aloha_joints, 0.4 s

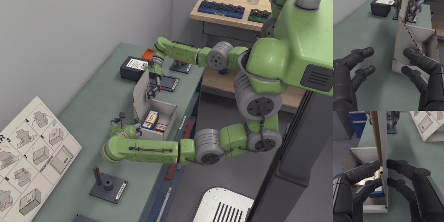R joints 8 13 52 19 103 -123 31, 559 -49 995, -9 88 -47, 100 10 0, 3, tips 18 -17 142, 18 2 143, -18 2 143, -18 -15 144. L joints 24 -18 68 43 100 -114 39, 534 156 1003, 32 -82 -47, -93 -36 0, 49, tips 18 32 147, 18 -32 147, -18 -32 147, -18 32 146. Torso joints 797. Base. Camera 56 866 1921, 28 -65 -70, -91 -42 2
[0.417, -0.318, 1.190, 0.747, 1.746, -1.997, 0.678, 0.38, 0.018, 0.032, 0.147, 0.018, -0.032, 0.147, -0.018, -0.032, 0.147, -0.018, 0.032, 0.146, 0.144, 0.222, 0.913, 0.335, 1.802, -2.155, 0.546, 0.02, 0.018, -0.017, 0.142, 0.018, 0.002, 0.143, -0.018, 0.002, 0.143, -0.018, -0.015, 0.144, 0.797, 0.000, 0.000, 0.000]

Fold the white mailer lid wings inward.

[0.337, -0.250, 1.174, 0.682, 1.793, -2.084, 0.681, 0.44, 0.018, 0.038, 0.147, 0.018, -0.033, 0.147, -0.018, -0.033, 0.146, -0.018, 0.033, 0.146, 0.144, 0.219, 0.910, 0.339, 1.797, -2.148, 0.541, 0.00, 0.018, 0.001, 0.134, 0.018, -0.028, 0.121, -0.018, -0.030, 0.117, -0.018, 0.023, 0.121, 0.797, 0.000, 0.000, -0.001]
